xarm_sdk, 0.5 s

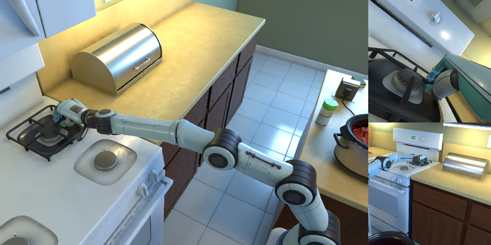R 133 1050 23, 1 64 -76, -1 76 64, 0, tips 18 46 147, 24 60 148, 5 59 147, -15 60 145, -33 64 130. Camera -447 221 838, 68 32 -66, 47 -88 6
arm.set_servo_cartesian([133.1, 1050.5, 22.6, 139.9, 0.9, -179.9])
arm.set_gripper_position(0)
arm.move_thumb(18.4, 46.0, 146.8)
arm.move_index(24.5, 59.6, 148.0)
arm.move_middle(4.8, 59.5, 147.3)
arm.move_ring(-15.2, 60.3, 145.0)
arm.move_little(-33.4, 64.0, 130.0)

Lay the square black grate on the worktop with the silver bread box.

arm.set_servo_cartesian([133.0, 1043.3, 80.4, 136.3, -0.1, -180.0])
arm.move_thumb(21.1, 68.0, 137.8)
arm.move_index(23.4, 50.1, 144.1)
arm.move_middle(5.3, 57.6, 145.9)
arm.move_ring(-14.7, 56.6, 143.2)
arm.move_little(-32.2, 61.2, 129.3)
